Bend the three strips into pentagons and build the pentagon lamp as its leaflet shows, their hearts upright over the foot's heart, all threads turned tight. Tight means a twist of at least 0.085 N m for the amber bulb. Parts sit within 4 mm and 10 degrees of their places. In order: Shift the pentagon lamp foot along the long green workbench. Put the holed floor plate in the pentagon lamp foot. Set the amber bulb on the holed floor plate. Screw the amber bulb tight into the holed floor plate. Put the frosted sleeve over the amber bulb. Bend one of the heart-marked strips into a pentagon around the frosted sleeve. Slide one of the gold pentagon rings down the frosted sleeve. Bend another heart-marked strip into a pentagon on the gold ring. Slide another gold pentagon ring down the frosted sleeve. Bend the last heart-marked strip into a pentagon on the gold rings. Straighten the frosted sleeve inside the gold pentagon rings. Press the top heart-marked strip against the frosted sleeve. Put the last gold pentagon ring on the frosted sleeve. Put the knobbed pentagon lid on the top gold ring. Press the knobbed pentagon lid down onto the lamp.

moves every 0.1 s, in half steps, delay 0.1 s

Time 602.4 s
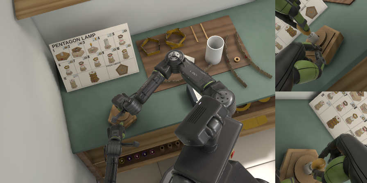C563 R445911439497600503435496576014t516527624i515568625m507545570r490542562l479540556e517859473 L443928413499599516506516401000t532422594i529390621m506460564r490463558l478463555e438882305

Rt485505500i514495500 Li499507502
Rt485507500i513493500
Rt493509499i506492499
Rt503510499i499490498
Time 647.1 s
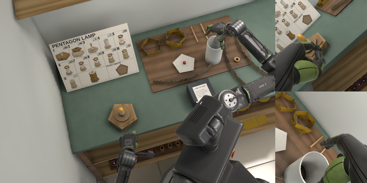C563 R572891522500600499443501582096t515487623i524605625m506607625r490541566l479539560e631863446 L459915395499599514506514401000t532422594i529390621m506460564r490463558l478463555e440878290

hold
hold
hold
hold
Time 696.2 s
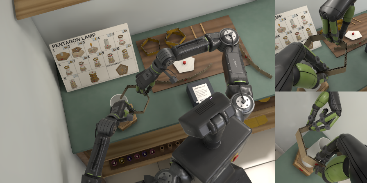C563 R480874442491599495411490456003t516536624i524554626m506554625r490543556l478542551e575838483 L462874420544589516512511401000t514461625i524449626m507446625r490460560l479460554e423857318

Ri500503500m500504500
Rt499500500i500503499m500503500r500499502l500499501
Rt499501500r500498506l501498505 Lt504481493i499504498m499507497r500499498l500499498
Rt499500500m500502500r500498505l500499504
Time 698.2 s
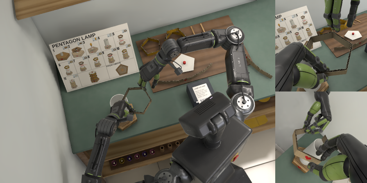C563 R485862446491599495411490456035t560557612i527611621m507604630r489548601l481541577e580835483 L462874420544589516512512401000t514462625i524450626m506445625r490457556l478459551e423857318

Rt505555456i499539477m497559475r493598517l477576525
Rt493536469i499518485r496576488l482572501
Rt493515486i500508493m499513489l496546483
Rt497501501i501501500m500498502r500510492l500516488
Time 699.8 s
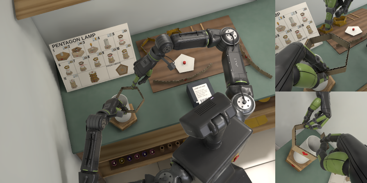C563 R474864457493600495411492455000t533578595i529610621m505540564r490538559l478537555e570836483 L448875424544590503500503400000t516461625i524448626m506446625r490457556l478459551e422857326

R426530574 L418526522486524504500e500492565
R432540569504500499500 L446536513490520505500
R443558560503500497500 L474522505494510505500
R449578552503498497500 L494506500
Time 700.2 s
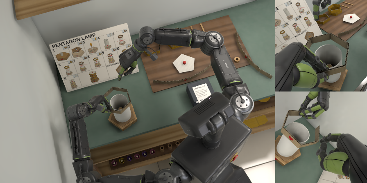C563 R459873472496600496411494455000t533578595i529610621m505540564r490538559l478537555e555840480 L434881427541590489486495401000t516461625i524447626m506446625r490457556l478459551e422856336

R465594535505498497500
R479604521e468546488
R496610507502500499500e490550493
R507610496502500499500e501550496
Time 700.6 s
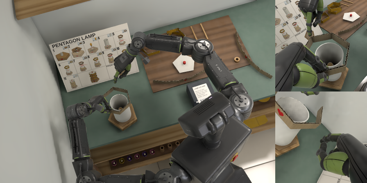C563 R453896478498600498411497454000t533578595i529610621m505540564r490538559l478537555e548850477 L434881427541591489486495401000t516461625i524447626m506446625r490457556l478459551e422856336

R515606486503498497500
R518594480
R518580480502500499500 Lt504481493m500506497
R517562484502500499500
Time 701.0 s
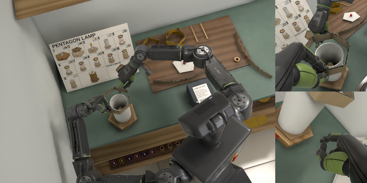C563 R456917474500600499412500453000t533578595i529610621m505540564r490538559l478537555e550860477 L434881427541591489486495401000t516461625i524447626m506446625r490457556l478459551e422856336

R511532491
hold
hold
hold
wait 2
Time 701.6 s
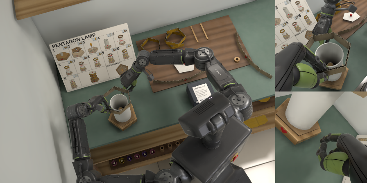C563 R457922473500600500412500453000t533578595i529610621m505540564r490538559l478537555e551862476 L434881427541591489486495401000t516461625i524448626m506446625r490457556l478459551e422856336

R504496499 L502498501
hold
hold
hold
L502500492506502495500
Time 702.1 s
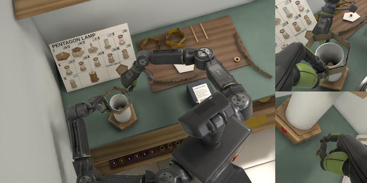C563 R457921473500600500412500453000t533578595i529610621m505540564r490538559l478537555e551862477 L434881427541591489486495401000t516461625i524448626m506446625r490457556l478459551e422856336

L502506486511504491500
L501520488509504492500
L502536494
L503554497
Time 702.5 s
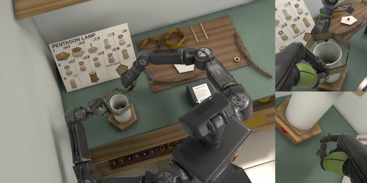C563 R457921473500600500412500453000t533578595i529610621m505540564r490538559l478537555e551862477 L434886425545589493483501401000t516461625i524448626m506446625r490457556l478459551e423861333

L502566499
L502574499
L502576499
L502578499e508528500
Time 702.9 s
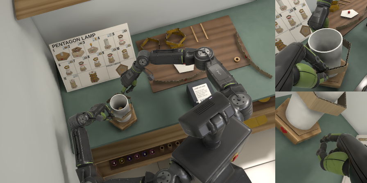C563 R457921473500600500412500453000t533578595i529610621m505540564r490538559l478537555e551862477 L434904425545589493483501401000t516461625i524447626m506446625r490457556l478459551e425868332

L502574501
L501564502
L498552506
R503496497 L495530511
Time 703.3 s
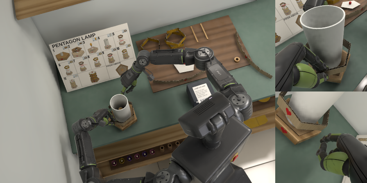C563 R457921473500600500412500453000t533578595i529610621m505540564r490538559l478537555e551862477 L434917426545589493483501401000t516461625i524447626m506446625r490457556l478459551e426873333

R504496493 L493512517
R504496493 L490504518t503481493i499506498
R503494490 L491502516
R497494480 L495500509
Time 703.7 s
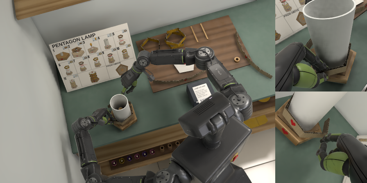C563 R458921472500600500412500453000t533578595i529610621m505540564r490538559l478537555e552862477 L432919430545589493483501401000t515461625i524448626m506446625r490457556l478459551e427874338

R494496471e492494498 L499498502
R491498466e490492497
R491498466
R495498474
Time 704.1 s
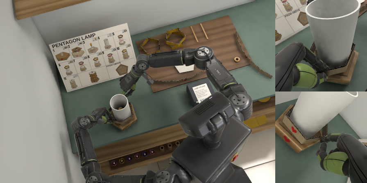C563 R456921465500600500412500453000t533578595i529610621m505540564r490538559l478537555e550861477 L431919430545589493483501401000t515461625i525448626m506445625r490457556l478459551e427874338

R499498481
R501502490 L502502501
R501506496 L502506501
R502508499 L502508499
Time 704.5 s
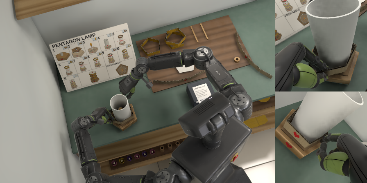C563 R455922463500600500412500453000t533578595i529610621m505540564r490538559l478537555e550861476 L431920430545589493483501401000t515461625i525448626m506445625r490457556l478459551e428875339

R502508499 L502508499
hold
hold
hold
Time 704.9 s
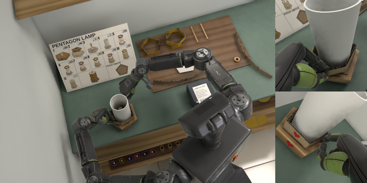C563 R455923463500600500412500453000t533578595i529610621m505540564r490538559l478537555e550862476 L431922430545589493483501401000t515461625i525448626m506445625r490457556l478459551e428875339

Lt502488496i499503499m499504498
Lt501497499i500501500m500501500
Lt500502500i500498500m500499500
L501498498t500503500i500496501m500496500
Lt500505499i500492500m500493499r500500501l500500501
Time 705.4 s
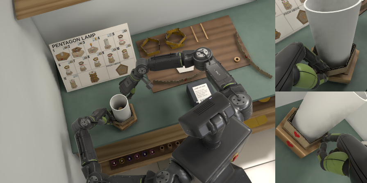C563 R455923463500600500412500453000t533578595i529610621m505540564r490538559l478537555e550862476 L431922430545589493483501401003t515464625i524447626m506444625r490457556l478459551e428875339

Li500488500m500493500r500502503l500501503
Li500493499m500499501r500503504
Lt500500499i499498499m500502501r500502506l501502506
Lt500499500i500502499r500500504l500500504
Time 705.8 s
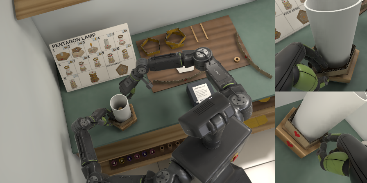C563 R455923463500600500412500453000t533578595i529610621m505540564r490538559l478537555e550862476 L431922430545589493483501401013t515467624i524438626m506440625r490460560l478460554e428875339

Lr500500503l500500503
L502490499r500500502l500500502
L503466497i500501500r500500502
L500446492r500500502
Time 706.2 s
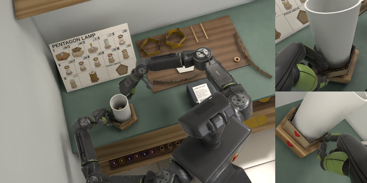C563 R455923463500600500412500453000t533578595i529610621m505540564r490538559l478537555e550862476 L431919430545589493483501401011t515466624i524440625m506441625r490460564l478460558e427874338

L495450476r500500502l501500501
R502498507 L493454467
R500498529502498501500 L496436478e489470482
R506496542 L500418494l500501501e488462497
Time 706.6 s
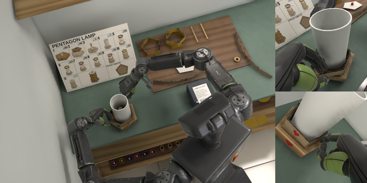C563 R455923466500600500412500452000t533578595i529610621m505540564r490538559l478537555e549862476 L430907425545589493484501401010t515466624i524441625m506441625r490460566l479460559e425869333

R529498527 L502412501e490462505
R552498507 L504410501e491464508
R564498490 L504408499e491460510
R563498479 L502408499501500498500t500508500i500492500m500491500
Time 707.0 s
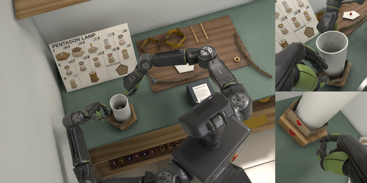C563 R464923469500600501412500452000t533578595i529610621m505540564r490538559l478537555e558862479 L430888425545589493484501401010t515466624i524441625m506441625r490460566l478461560e423861333

R557498469 L499410502501496498500t500520500i499482500m500480500
R551498461 L497418512499490498500t500525500i500475500m500478500
R543498452e538492507 L488428528500480494500m500481500
R529498450e522490504 L482458539498472491500m500490500
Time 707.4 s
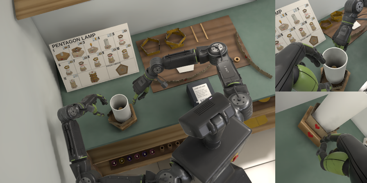C563 R475923460500600501412500452000t533578595i529610621m505540564r490538559l478537555e569861481 L428870428548588497492501400056t515489625i524418626m506419626r490460566l478461560e422853337

R506498458e496494501 L485524531498466491500
R490500472 L490584518501464490500
R490498485500500500500 L492610506501464490500
R495496494 L496610501503468490500
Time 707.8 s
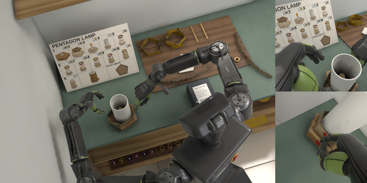C563 R475923454500600501412500452000t533578595i529610621m505540564r490538559l478537555e568860481 L426883434553584510518500402063t515492624i524415625m506414626r490460566l478461560e423860333

L502610501502474492500e509546469
L502602501501482496500
L502582501
L502564499
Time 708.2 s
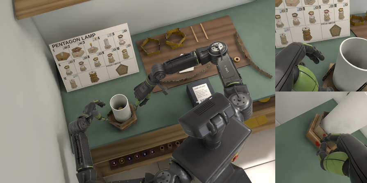C563 R475923454500600501412500452000t533578595i529610621m505540564r490538559l478537555e568860481 L425907434555582518531500405063t515492624i524415625m506414626r490460566l478461560e425869328

L500554500
L502546499
L502524499
L502504499
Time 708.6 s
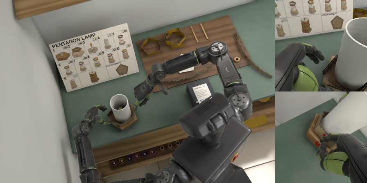C563 R475923454500600501412500452000t533578595i529610621m505540564r490538559l478537555e568860481 L425915434555582518531500405063t515492624i524415625m506414626r490460566l478461560e426874329

hold
hold
R518498489
R532500476498502501500
R526500455498506501500
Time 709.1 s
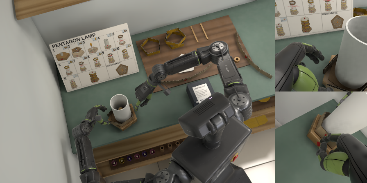C563 R478923452500600500412500453000t533578595i529610621m505540564r490538559l478537555e571860482 L425915434555582518531500405063t515492624i524415625m506414626r490460566l478461560e426874329

R510500438500510500500
R498498429501522498500
R493498431500536500500
R491498445499532502500
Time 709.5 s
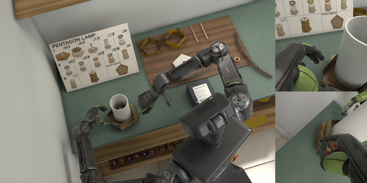C563 R478923438500600500405500468000t533578595i529610621m505540564r490538559l478537555e568862481 L425915434555582518531500405063t515492624i524415625m506414626r490460566l478461560e426874329

R487496465499516502500
R481498494500490500500
R478500518500468500500
R477498529500466500500
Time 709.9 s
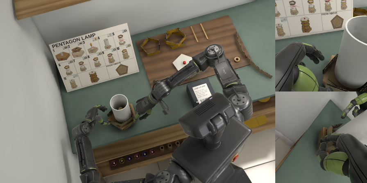C563 R474923435500600500407500463000t533578595i529610621m505540564r490538559l478537555e563862480 L425915434555582518531500405063t515492624i524415625m506414626r490460566l478461560e426874329

R481496528500474500500
R487496521e490490499
R495498515499496502500e496496499
R500498508e500500500
